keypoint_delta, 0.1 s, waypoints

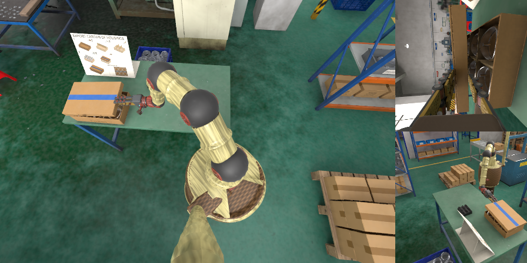R -517 865 576, -98 16 8, 17 98 6, 33. Base. Camera 1021, 0 92 39, 100 0 0

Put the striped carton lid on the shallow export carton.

R498520496505532502495468498 B500500500
